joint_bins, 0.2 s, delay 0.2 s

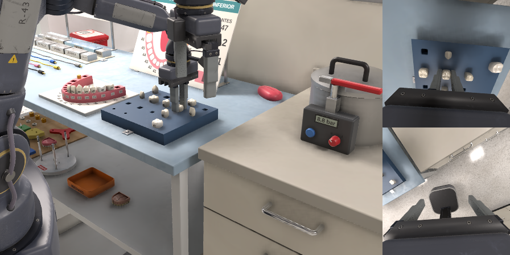R joints -27 20 -10 93 -16 74 30, 443 -139 253, 0 1 -100, -12 -99 -1, 110. L joints 18 62 39 64 -57 73 -46, 612 207 47, 0 0 -100, -96 -29 0, 22. Torso joints 515. Base. Camera 35 -781 511, 48 77 -42, 85 -53 -1

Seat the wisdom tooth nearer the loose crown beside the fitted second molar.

128 128 128 128 128 128 128 255 128 116 130 126 136 139 130 0 128 128 128 128
